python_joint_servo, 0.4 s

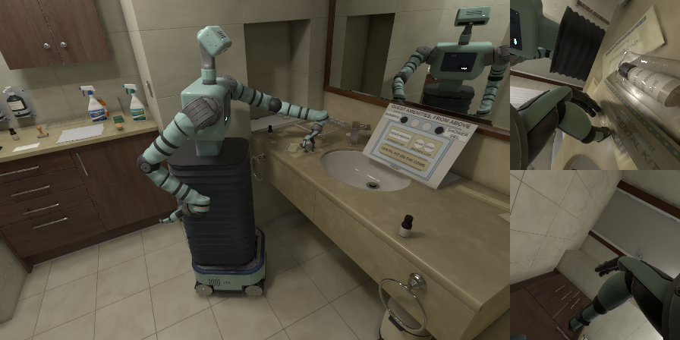R joints -52 14 -15 102 69 -148 158, -210 -231 234, -71 62 -34, -60 -78 -18, 81, tips 13 -10 103, 18 89 104, 3 90 105. L joints 59 29 -44 40 141 -124 -103, 510 184 359, 10 -33 -94, 90 44 -6, 30, tips 13 -18 104, 18 -60 105, 3 -61 105. Torso joints 285. Base. Camera 313 -1185 1028, -8 86 -50, 100 6 -6
right.servo_j([-0.904, 0.240, -0.265, 1.784, 1.209, -2.575, 2.758])
right.gripper.move(0.081)
right.move_thumb(0.013, -0.010, 0.103)
right.move_index(0.018, 0.089, 0.104)
right.move_middle(0.003, 0.090, 0.105)
left.servo_j([1.034, 0.514, -0.770, 0.691, 2.452, -2.158, -1.805])
left.gripper.move(0.030)
left.move_thumb(0.013, -0.018, 0.104)
left.move_index(0.018, -0.060, 0.105)
left.move_middle(0.003, -0.061, 0.105)
torso.move(0.285)
base.move(0.000, 0.000, 0.000)

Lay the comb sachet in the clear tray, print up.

right.servo_j([-0.904, 0.240, -0.265, 1.784, 1.210, -2.576, 2.759])
left.servo_j([0.966, 0.548, -0.773, 0.882, 2.423, -2.087, -1.730])
left.move_thumb(0.013, -0.018, 0.105)
